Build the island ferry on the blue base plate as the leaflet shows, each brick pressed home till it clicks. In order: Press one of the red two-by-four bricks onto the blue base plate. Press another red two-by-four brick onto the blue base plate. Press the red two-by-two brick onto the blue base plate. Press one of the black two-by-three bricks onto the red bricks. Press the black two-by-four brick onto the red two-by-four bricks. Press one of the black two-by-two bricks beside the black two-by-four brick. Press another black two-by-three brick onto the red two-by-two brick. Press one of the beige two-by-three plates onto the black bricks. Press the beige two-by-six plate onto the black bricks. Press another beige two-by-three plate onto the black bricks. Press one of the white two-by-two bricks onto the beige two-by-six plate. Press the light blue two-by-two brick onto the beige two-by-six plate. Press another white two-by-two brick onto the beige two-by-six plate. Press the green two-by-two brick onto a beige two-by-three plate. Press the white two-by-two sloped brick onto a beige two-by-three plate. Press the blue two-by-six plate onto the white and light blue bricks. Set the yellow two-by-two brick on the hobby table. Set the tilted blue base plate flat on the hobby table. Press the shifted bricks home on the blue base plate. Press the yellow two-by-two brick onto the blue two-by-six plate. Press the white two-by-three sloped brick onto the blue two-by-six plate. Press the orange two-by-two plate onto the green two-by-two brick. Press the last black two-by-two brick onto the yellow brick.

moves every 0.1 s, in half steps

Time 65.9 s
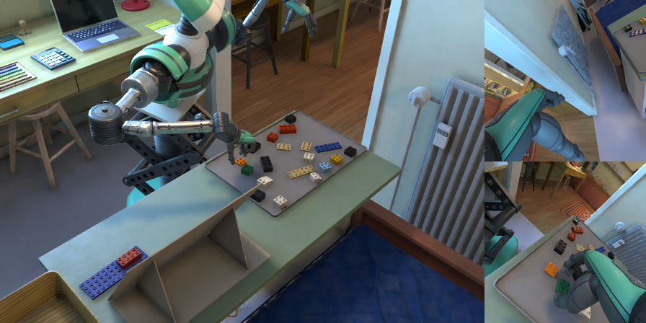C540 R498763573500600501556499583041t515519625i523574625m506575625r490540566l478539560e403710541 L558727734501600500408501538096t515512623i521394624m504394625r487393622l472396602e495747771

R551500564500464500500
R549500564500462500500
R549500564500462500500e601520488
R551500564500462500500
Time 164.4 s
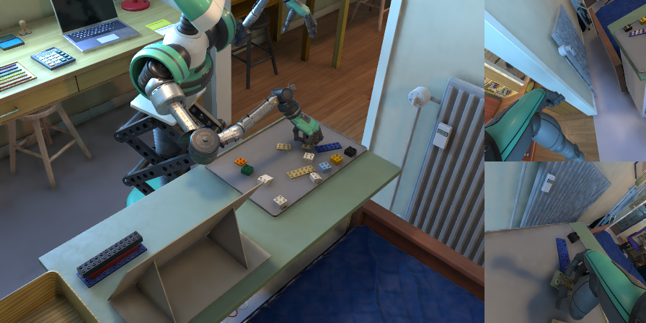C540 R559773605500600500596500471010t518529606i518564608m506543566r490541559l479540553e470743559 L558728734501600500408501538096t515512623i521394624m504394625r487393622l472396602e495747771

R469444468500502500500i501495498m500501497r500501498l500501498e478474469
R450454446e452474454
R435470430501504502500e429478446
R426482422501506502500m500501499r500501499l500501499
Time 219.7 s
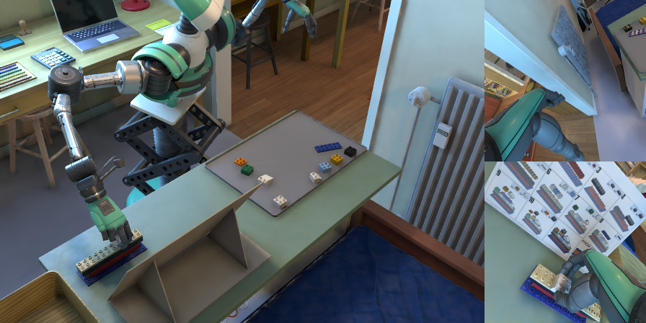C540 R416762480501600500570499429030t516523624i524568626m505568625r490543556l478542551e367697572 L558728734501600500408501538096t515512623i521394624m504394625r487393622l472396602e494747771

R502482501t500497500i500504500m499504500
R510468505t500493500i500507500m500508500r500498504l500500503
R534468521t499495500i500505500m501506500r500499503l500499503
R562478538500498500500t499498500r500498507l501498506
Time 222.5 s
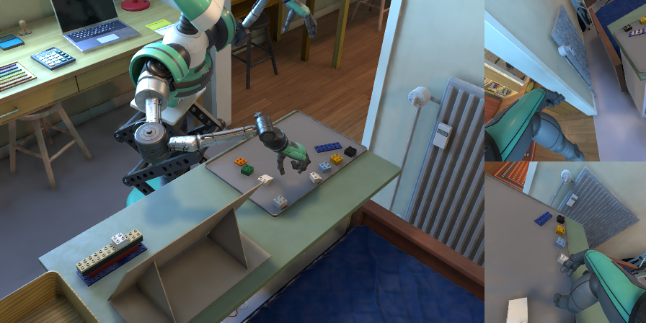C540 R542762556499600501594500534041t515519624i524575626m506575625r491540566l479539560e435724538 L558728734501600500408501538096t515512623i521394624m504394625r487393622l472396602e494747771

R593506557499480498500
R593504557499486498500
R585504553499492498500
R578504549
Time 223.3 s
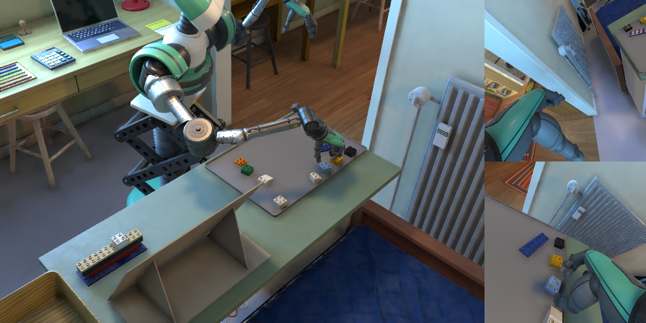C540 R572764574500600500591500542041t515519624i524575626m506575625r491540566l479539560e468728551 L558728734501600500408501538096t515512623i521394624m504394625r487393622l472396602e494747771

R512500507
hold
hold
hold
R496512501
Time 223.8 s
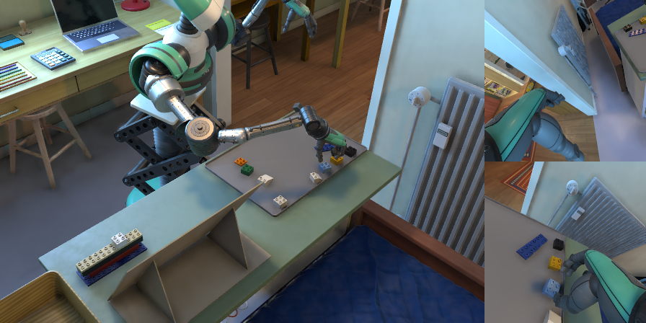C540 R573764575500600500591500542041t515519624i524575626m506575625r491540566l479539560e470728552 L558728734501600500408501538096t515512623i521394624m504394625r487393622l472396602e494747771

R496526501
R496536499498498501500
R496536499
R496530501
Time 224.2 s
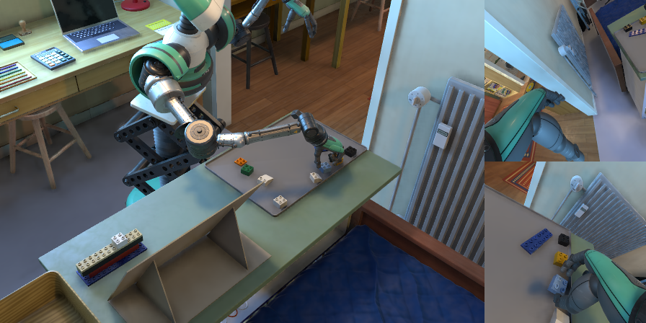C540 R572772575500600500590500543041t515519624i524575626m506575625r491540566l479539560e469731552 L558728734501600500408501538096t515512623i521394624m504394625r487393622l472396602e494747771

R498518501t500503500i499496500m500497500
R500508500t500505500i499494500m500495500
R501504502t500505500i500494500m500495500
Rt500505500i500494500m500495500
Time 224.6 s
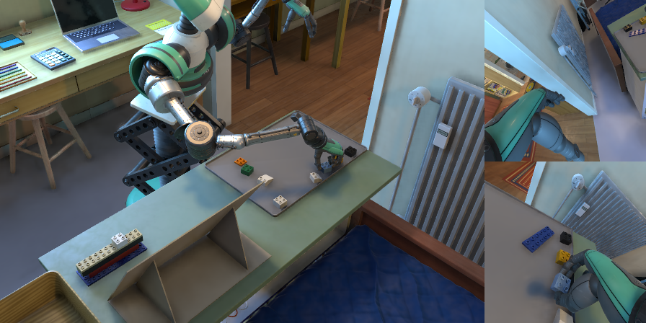C540 R572774575500600500590500543031t515523624i524569626m506570625r491540566l479539560e468732553 L558728734501600500408501538096t515512623i521394624m504394625r487393622l472396602e494747771

R500500500t500504500i500494500m500495500
Rt500499500i500498500m500495500
Rt500501500i500497500m500499500
Rt501514497i499492498m500495498r500500498l500500499
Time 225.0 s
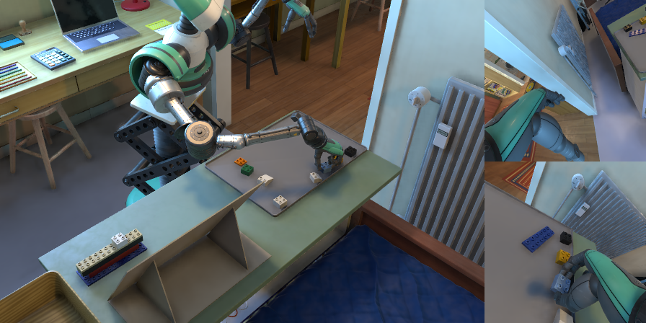C540 R572774575500600500590500543029t515522625i524566626m506567626r491540566l479539560e469732553 L558728734501600500408501538096t515512623i521394624m504394625r487393622l472396602e494747771

Rt502528492i498487496m500490496r500500497l500500497
R500496500t504536486i498482493m499485493
R500482500r500500497l501500497
R495464497i497481493m499484493r499500497l501501497
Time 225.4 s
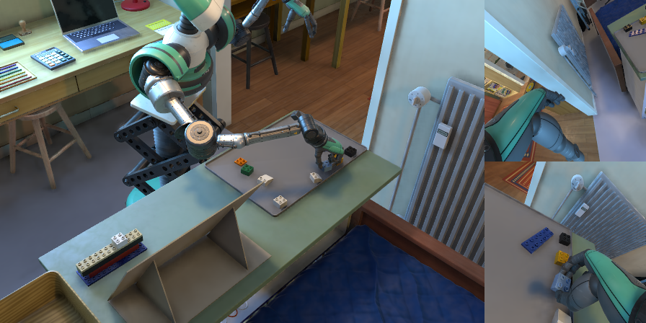C540 R572771575500600500590500543025t515526624i525566626m506567625r491540563l479539557e469732553 L558728734501600500408501538096t515512623i521394624m504394625r487393622l472396602e494747771

R477448486t504534487
R456444472500502500500r500500497l500500498
R432454456502506499500l500500498
R412472445502510499500r500501497l500500498e414484453
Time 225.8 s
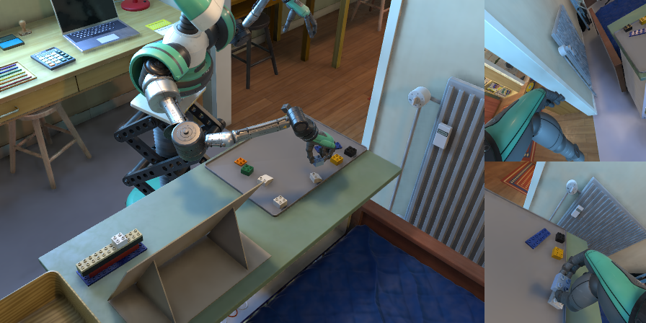C540 R561761568501600500592499540025t515526624i523566626m506566625r490540559l479539554e460728547 L558728734501600500408501538096t515512623i521394624m504394625r487393622l472396602e494747771

R404482439501514502500e401480455
R404490439501520502500r500501498l500501498e397480465
R405494441501524502500e391476473
R404494439501526502500r500501498
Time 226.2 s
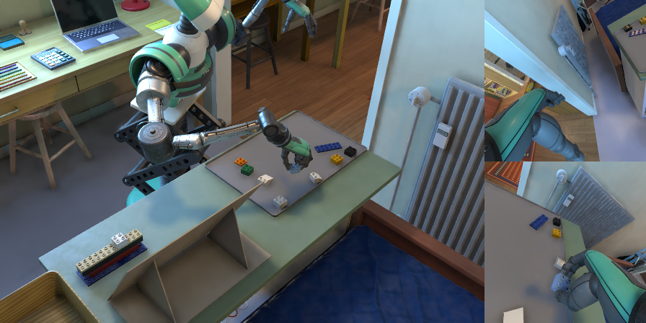C540 R540759555501600500597499525025t515526624i523566626m506566625r491541557l479540552e438724538 L558728734501600500408501538096t515512623i521394624m504394625r487393622l472396602e494747771

R404494439500526500500
R404494439500526500500t505534487r499501499l500501499
R405494441501528502500
R407494441501528502500
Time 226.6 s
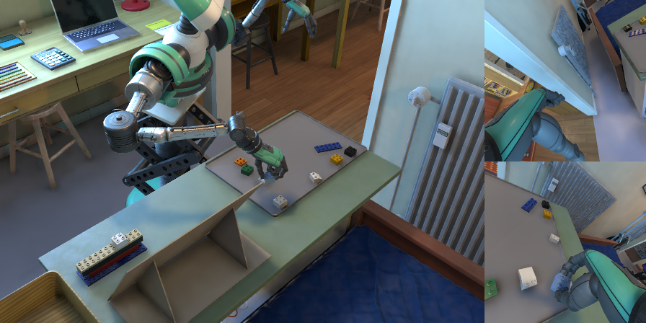C540 R520758542501600500600499505025t515526624i523566626m506566625r490542556l478541551e414714538 L558728734501600500408501538096t515512623i521394624m504394625r487393622l472396602e494747771

R407494441502526501500
R404494439502526499500
R404494439500526500500
R404492439499526502500e426452546
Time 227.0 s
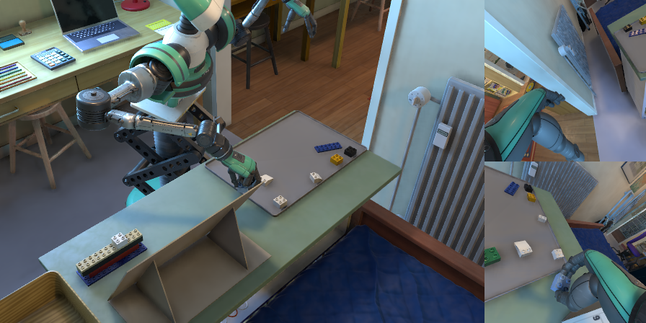C540 R499757529501600500599499485025t515526624i523566626m506566625r490542556l478541551e394700546 L558728734501600500408501538096t515512623i521394624m504394625r487393622l472396602e494747771

R404494439501528502500
R407494441500528500500
R406494439500526500500
R406492439501526502500
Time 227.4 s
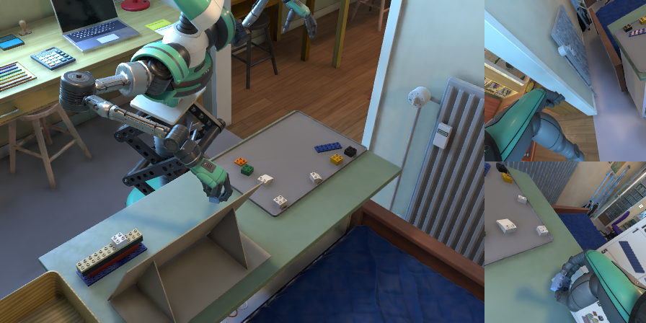C540 R479755516501600500594499465025t515526624i523566626m506566625r490542556l478541551e381692557 L558728734501600500408501538096t515512623i521394624m504394625r487393622l472396602e494747771

R404494439501528502500
R405494441500528500500
R407492441498526501500
R407494441498526501500
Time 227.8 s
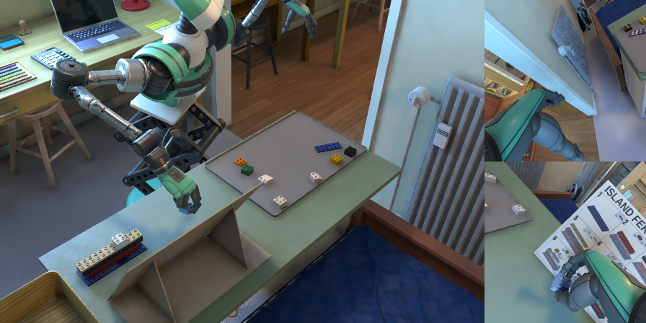C540 R458754503501600499585499447025t515526624i523566626m506566625r490542556l478541551e373689566 L558728734501600500408501538096t515512623i521394624m504394625r487393622l472396602e494747771

R404494439500528500500
R404494439501526502500
R407494441501524502500
R407494441500524500500
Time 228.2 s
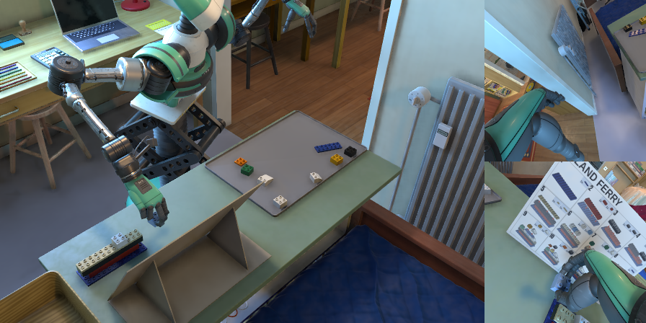C540 R437753491501600500573499432025t515526624i523566626m506566625r490542556l478541551e369689572 L558728734501600500408501538096t515512623i521394624m504394625r487393622l472396602e494747771

R404494439498518501500
R405496441499512502500
R412500443501508502500
R422506449500504500500
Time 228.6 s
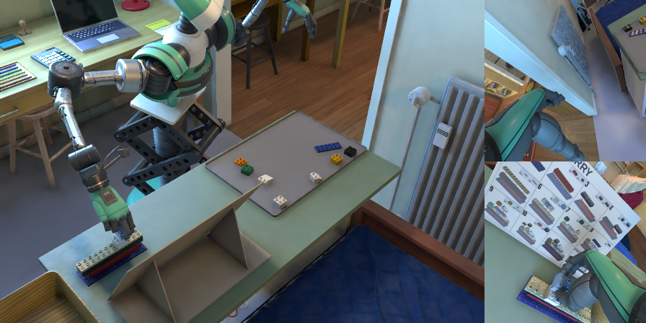C540 R418753478501600500567499426025t515526624i523566626m506566625r490542556l478541551e368693572 L558728734501600500408501538096t515512623i521394624m504394625r487393622l472396602e494747771

R440516460
R456524474
R477526486
R493522496
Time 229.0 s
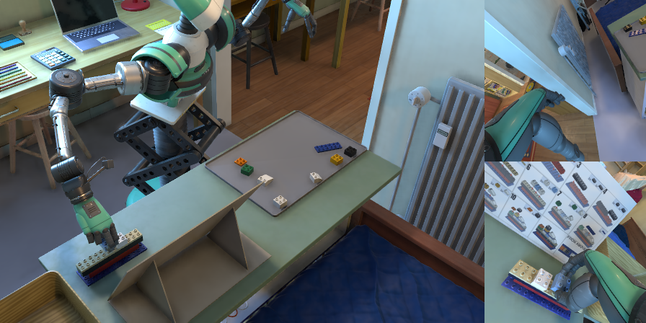C540 R410758473502600500567499426025t515526624i523566626m506566625r490542556l478541551e368698569 L558728734501600500408501538096t515512623i521394624m504394625r487393622l472396602e494747771

R500512500
hold
hold
R502506506
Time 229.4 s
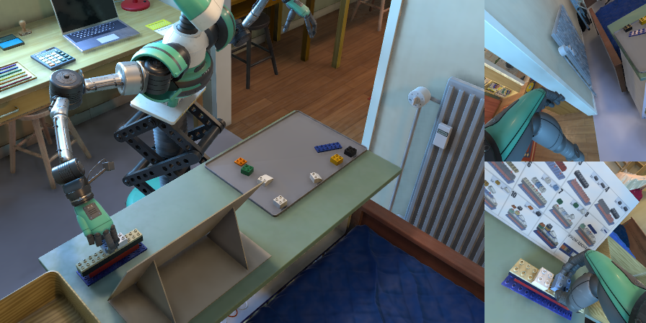C540 R410759473501600499567499426025t515526624i523566626m506566625r490542556l478541551e368699569 L558728734501600500408501538096t515512623i521394624m504394625r487393622l472396602e494747771

R503512510500498500500
R502512508
R501508504
R501506502
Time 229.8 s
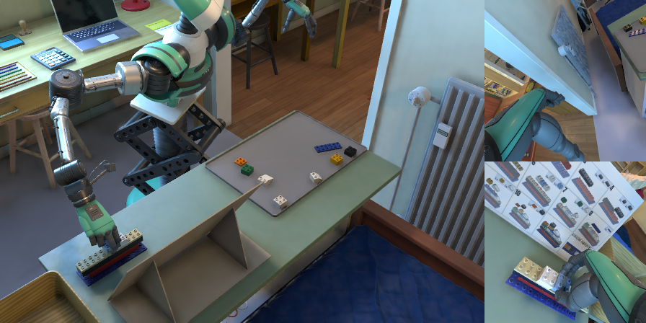C540 R410761475501600499568499426025t515526624i523566626m506566625r490542556l478541551e368699570 L558728734501600500408501538096t515512623i521394624m504394625r487393622l472396602e494747771

R500504500
R500504500
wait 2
R500506500t505541481i497477492m499481492r500501500
R498510501t505543480i497476491m499480491
R499514502t505543479
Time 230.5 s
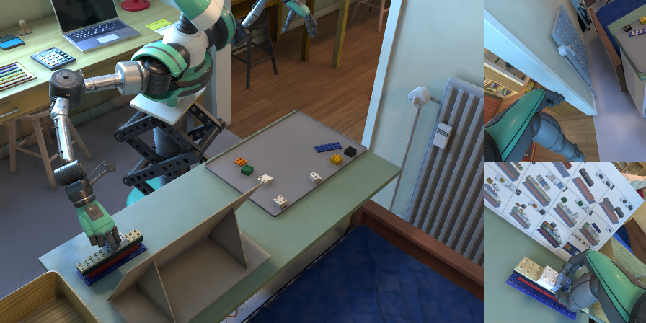C540 R410762475501600499568499426025t515526624i523566626m507566625r490543556l478541551e368699570 L558728734501600500408501538096t515512623i521394624m504394625r487393622l472396602e494747771

R499518502500498500500m499479491
R499522502
R499526502
R499528502
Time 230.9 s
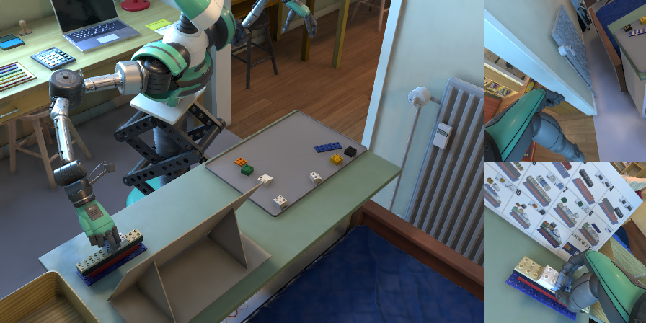C540 R410762475502600498568497426025t515527624i523566626m508567625r490543556l478541551e367700570 L558728735501600500408501538096t515512623i521394624m504394625r487393622l472396602e494747771

R499502498502500499500
R499502498502500501500
hold
hold
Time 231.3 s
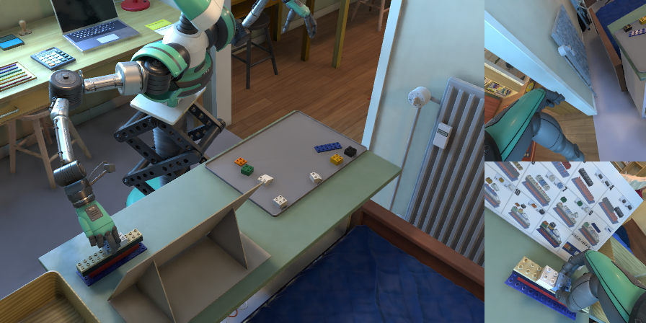C540 R410762474502600499567498426025t515526624i524566626m508567625r490543556l478541551e368700570 L558728734501600500408501538096t515512623i521394624m504394625r487393622l472396602e494747771

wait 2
R501502502
R501500502
hold
R498500501500502500500
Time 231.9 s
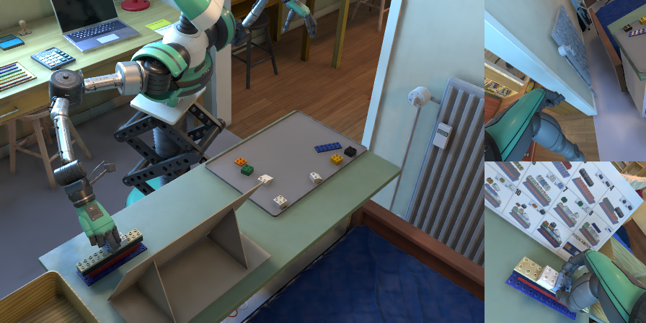C540 R410762475502600499567498426025t514526624i524566626m508567625r490543556l478541551e367699570 L558728734501600500408501538096t515512623i521394624m504394625r487393622l472396602e494747771

R498502501
hold
R500502500
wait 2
R500504500
R501508502
R501512502
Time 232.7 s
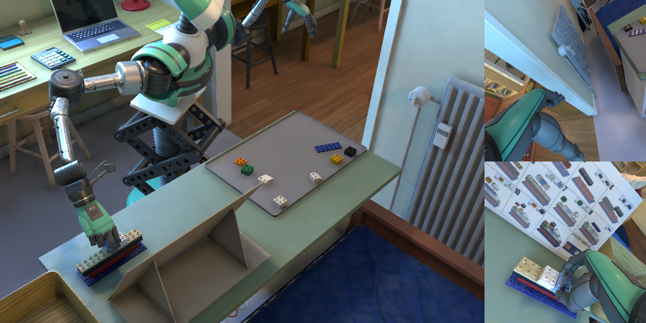C540 R410762475502600498567498426025t514526624i523566626m508567625r490543556l478541551e367699570 L558728734501600500408501538096t515512623i521394624m504394625r487393622l472396602e494747771

R499516502t507543480m497478490
R499520502
R499522502
R499524502
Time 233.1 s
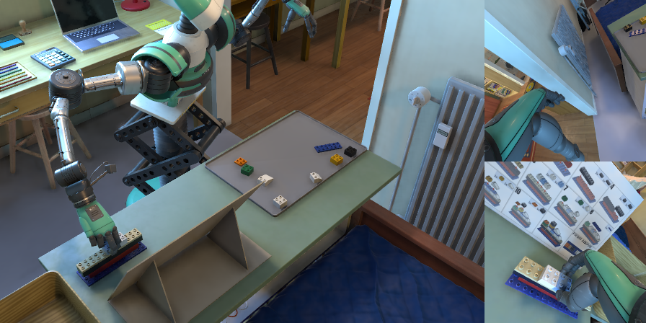C540 R410763475502600498567497426025t514527624i523566626m507567625r490543556l478541551e367700571 L558728735501600500408501538096t515512623i521394624m504394625r487393622l472396602e494747771

R499528502
R499504496500500500500
R499502498502500501500
hold
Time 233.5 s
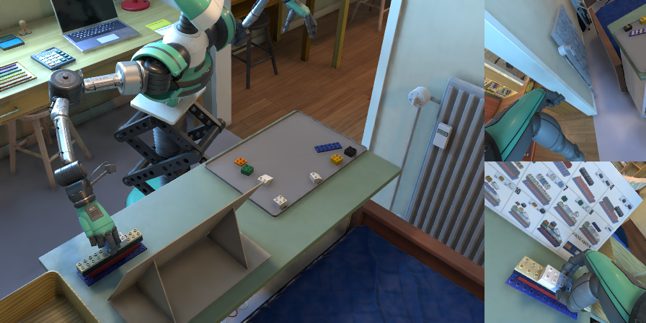C540 R410763475502600498567497426025t514526624i523566626m507566625r490543556l478541551e367700571 L558728734501600500408501538096t515512623i521394624m504394625r487393622l472396602e494747771

hold
hold
Rt506543480m499479491
Rt504538484i498479492m499482492
R500502500502500501500t501517496i499491498m499492498
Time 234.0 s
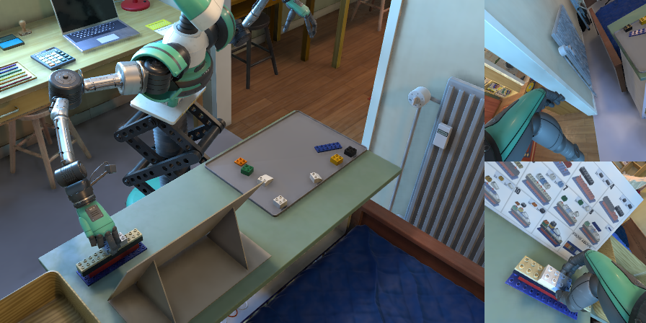C540 R410763475502600498567497426025t514526624i524566626m508566625r490543556l478541551e367700571 L558728734501600500408501538096t515512623i521394624m504394625r487393622l472396602e494747771

R500500500t500499500i499500500m499500500
R500500500i499501500m499501500
Rt500499500i500502500m500502500
R498498501t500499500i500503500m500502500
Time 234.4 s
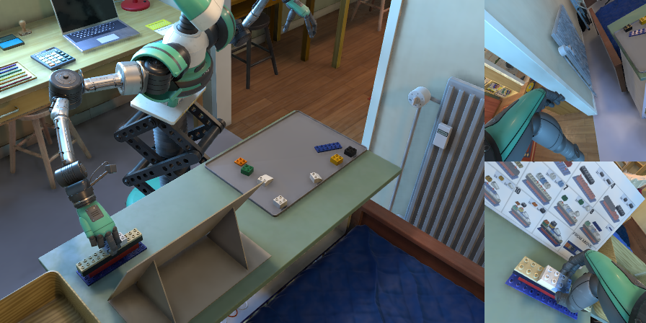C540 R410763475501600499567498426030t514523624i523568626m507568625r490543556l478541551e367699570 L558728734501600500408501538096t515512623i521394624m504394625r487393622l472396602e494747771

R500496500t500496500i500505500m500504500
R502484501t501494500i500507500m500508500r500500503l500499501
R507470504t501495500m500506500r500499504l500498505
R527468521500498500500t501498500m500503500r500498507l500499504
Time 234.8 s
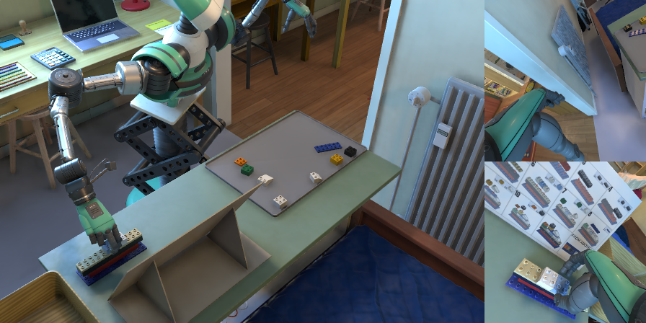C540 R411760475501600499567498426041t515518624i523574626m507575625r490543558l478540552e367698571 L558728734501600500408501538096t515512623i521394624m504394625r487393622l472396602e494747771

R553474542500494500500l501499506
R571484556500486500500t500501500r500500503
R580494563502476499500r500500502l501499504
R579500561502468499500i500499499r500500502l500500502
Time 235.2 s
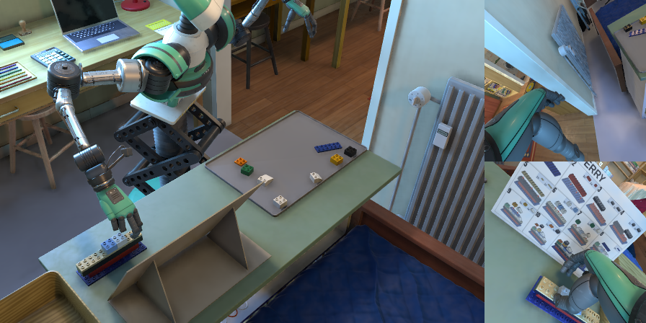C540 R425756486501600499574498433042t515518624i523575626m507575625r490541564l479539558e366694574 L558728734501600500408501538096t515512623i521394624m504394625r487393622l472396602e494747771

R574504557500462500500
R571504554500462500500l500500501
R570502552502462499500r500499501
R571502554502462499500
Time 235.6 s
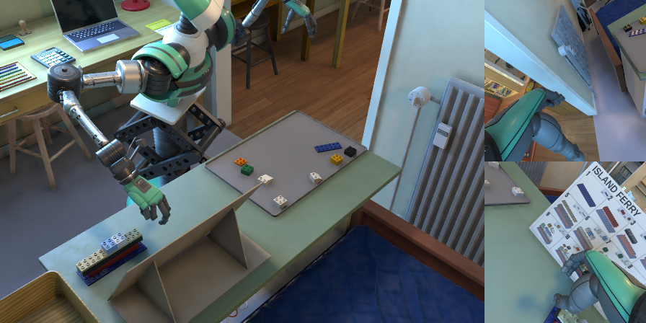C540 R440757498501600499590499456041t515519624i523574625m507575625r490541565l478539560e367697572 L558728734501600500408501538096t515512623i521394624m504394625r487393622l472396602e494747771

R572504551502462499500
R573506549502462499500
R575504546500462500500
R577504546500462500500
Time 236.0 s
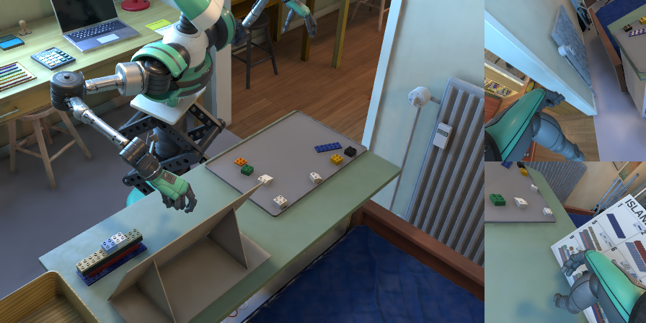C540 R456757509501600500599499483041t515519624i523574625m507575625r490540566l478539560e370699566 L558728734501600500408501538096t515512623i521394624m504394625r487393622l472396602e494747771

R578504543502462499500
R579506539502462499500
R579506534500462500500
R583506531500462500500
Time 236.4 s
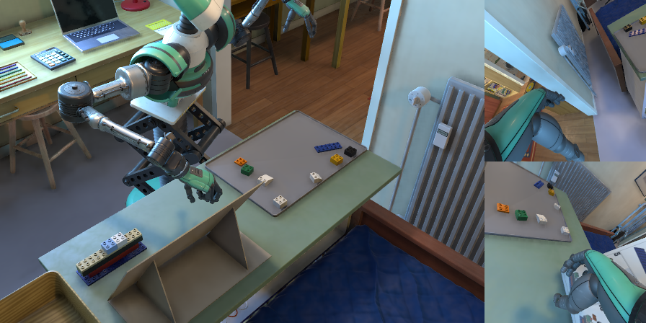C540 R473759518500600500599500512041t515519624i523574625m507575625r490540566l478539560e379702556 L558728734501600500408501538096t515512623i521394624m504394625r487393622l472396602e494747771

R584506529500462500500
R583506525499464498500
R584508522499464498500
R586508522500462500500
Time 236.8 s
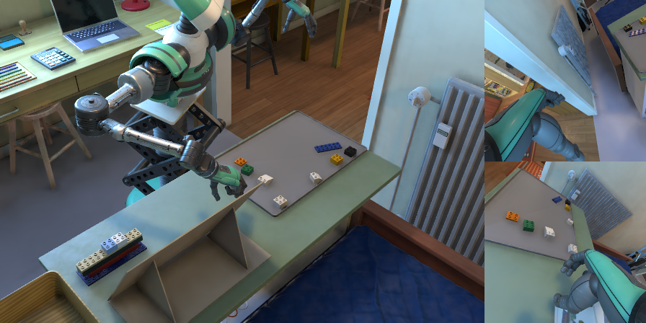C540 R491760523500600500592500539041t515519624i523574625m507575625r490540566l478539560e395707545 L558728734501600500408501538096t515512623i521394624m504394625r487393622l472396602e494747771

R586506520500462500500
R590506521500464500500
R597508523500466500500
R597508523500476500500
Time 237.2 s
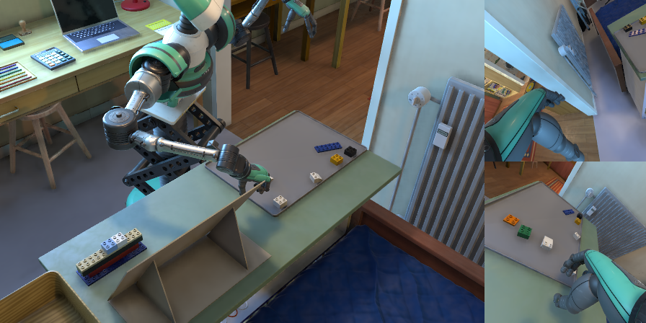C540 R511762528500600500578500563041t515519624i523574625m507575625r490540566l478539560e417713538 L558728734501600500408501538096t515512623i521394624m504394625r487393622l472396602e494747771

R592508520499486498500
R579506518e575506498
R563504514498498499500e559502503
R545502509
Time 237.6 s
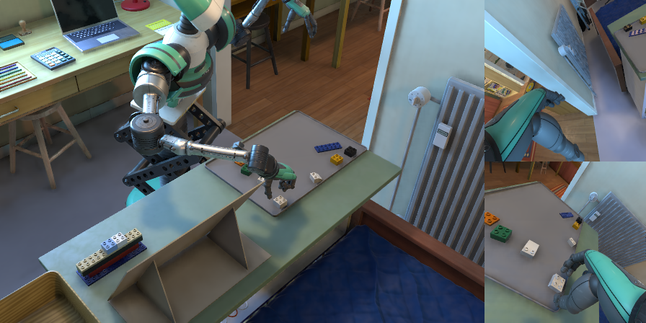C540 R529763531500600500573500568041t515519624i523574625m507575625r490540566l478539560e434715537 L558728734501600500408501538096t515512623i521394624m504394625r487393622l472396602e494747771

R530502508
R514502504
hold
hold
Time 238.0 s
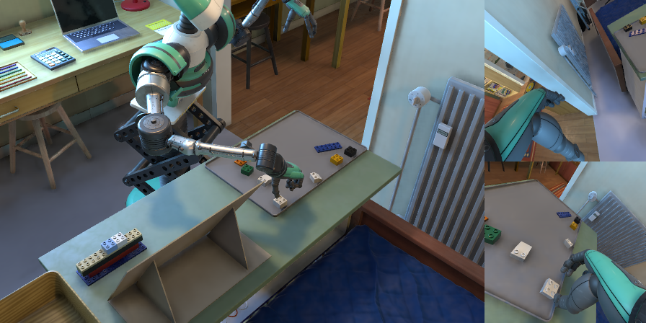C540 R533763532500600500573500568041t515519624i523574625m507575625r490540566l478539560e438716538 L558728734501600500408501538096t515512623i521394624m504394625r487393622l472396602e494747771

hold
hold
R496514499500502500500
R494530500500504500500
R492538500
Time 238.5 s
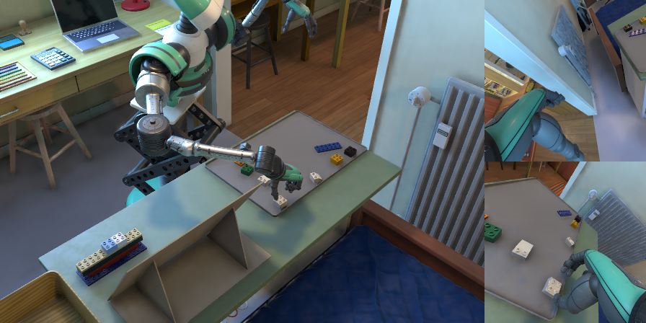C540 R532767532500600500574500567041t515519624i523574625m507575625r490540566l478539560e437717537 L558728734501600500408501538096t515512623i521394624m504394625r487393622l472396602e494747771

R494538500500502500500
R496530501
R498520501t500503500i500498500m500497500
R498510501t500505500i500496500m500495500
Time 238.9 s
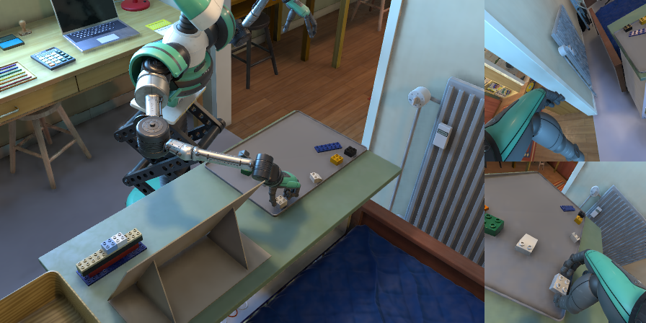C540 R531773532500600500575500566040t515519624i523574625m507575625r490540566l478539560e436718538 L558728734501600500408501538096t515512623i521394624m504394625r487393622l472396602e494747771

R500504500t500505500m500495500
Rt500505500i500496500m500495500
R500500500t500504500i500496500m500495500
Rt500504500m500495500
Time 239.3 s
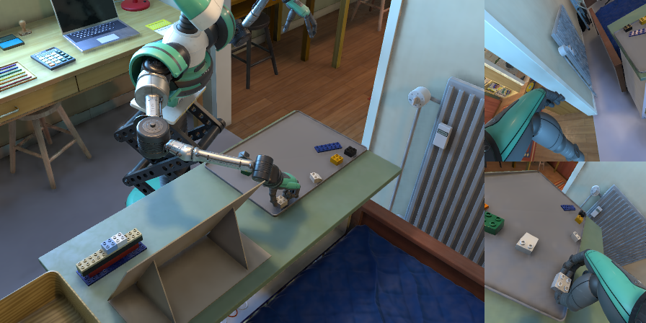C540 R531774532500600500575500566030t515524625i523569625m507569626r490540566l478539560e436719538 L558728734501600500408501538096t515512623i521394624m504394625r487393622l472396602e494747771

Rt500499500i500499501m499500500
Rt501513497i500496499m499495498r500500499l501500499
Rt502526492i499490497m499489495r500500497l501500497
R500496500t504535487i498485495m500484493
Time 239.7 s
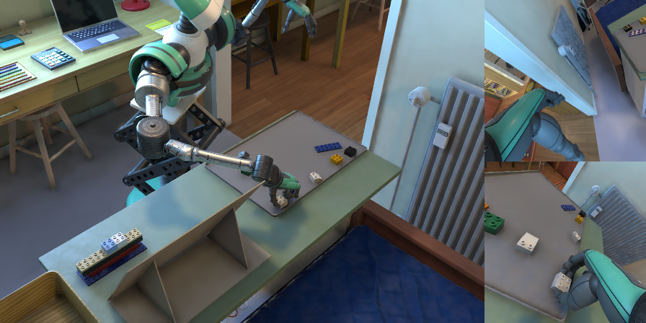C540 R531774532500600500575500566027t515526624i523568625m506568625r490540565l479539559e436719538 L558728734501600500408501538096t515512623i521394624m504394625r487393622l472396602e494747771

R500482500t503532487m500484493r500500497
R496464499500502500500t503532487i498483495m499483493r500500497l501500497
R477446494
R456440486500504500500r500500497
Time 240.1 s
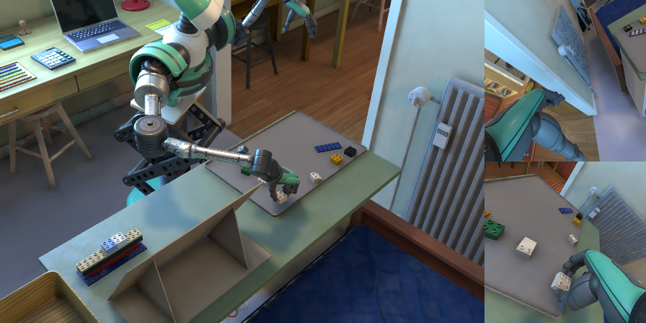C540 R529767532500600500576500566025t515527624i523568625m506568625r490540561l479539555e433717537 L558728734501600500408501538096t515512623i521394624m504394625r487393622l472396602e494747771

R428450478502512499500r500500497l500500498
R408466472502522499500
R398478468501530502500
R400486468501536502500r500501498l500501498
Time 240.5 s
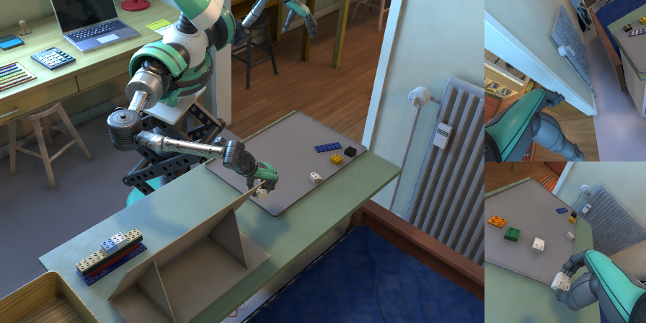C540 R511759526500600500585500553025t515528624i523568625m505568625r490540559l479539553e414712538 L558728734501600500408501538096t515512623i521394624m504394625r487393622l472396602e494747771

R404490467502538499500
R405490464502538499500e404478536
R407492462501538502500e412484541
R408492459500538500500t502531487r499501499l500501499
